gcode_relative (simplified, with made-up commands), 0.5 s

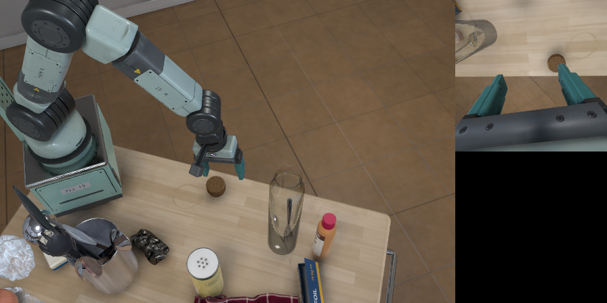R 370 -246 218, 10 -5 -99, -85 51 -11, 82. Camera 254 -817 1115, 13 57 -81, 95 -31 -7

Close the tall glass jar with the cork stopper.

G91 G1 X-46.7 Y25.4 Z-77.2 A16.6 B-6.6 C-9.5 S81.6
